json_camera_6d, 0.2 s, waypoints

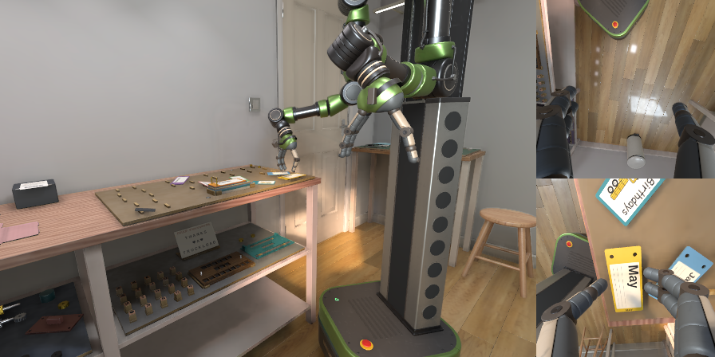R 93 -49 1246, 2 98 22, -65 -15 75, 49, tips 0 -34 145, 12 33 146, -12 33 147. L 234 -56 587, 3 98 22, 72 14 -69, 126, tips 0 75 145, 12 -74 147, -12 -74 147. Base. Camera 295, -3 -97 -22
{"right": {"position": [0.093, -0.049, 1.246], "rotation": [-0.762, 0.159, -0.628, -0.647, -0.152, 0.747], "gripper": 0.049, "thumb": [0.000, -0.034, 0.145], "index": [0.012, 0.033, 0.146], "middle": [-0.012, 0.033, 0.147]}, "left": {"position": [0.234, -0.056, 0.587], "rotation": [0.699, -0.175, 0.694, 0.715, 0.135, -0.686], "gripper": 0.126, "thumb": [0.000, 0.075, 0.145], "index": [0.012, -0.074, 0.147], "middle": [-0.012, -0.074, 0.147]}, "base": [0.000, 0.000, 0.000]}

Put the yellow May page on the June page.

{"right": {"position": [0.093, -0.035, 1.249], "rotation": [-0.762, 0.161, -0.627, -0.647, -0.152, 0.747], "gripper": 0.050, "thumb": [0.000, -0.034, 0.145], "index": [0.012, 0.032, 0.146], "middle": [-0.012, 0.032, 0.147]}, "left": {"position": [0.234, -0.056, 0.587], "rotation": [0.699, -0.175, 0.694, 0.715, 0.135, -0.686], "gripper": 0.126, "thumb": [0.000, 0.075, 0.145], "index": [0.012, -0.074, 0.147], "middle": [-0.012, -0.074, 0.147]}, "base": [0.000, 0.000, 0.000]}
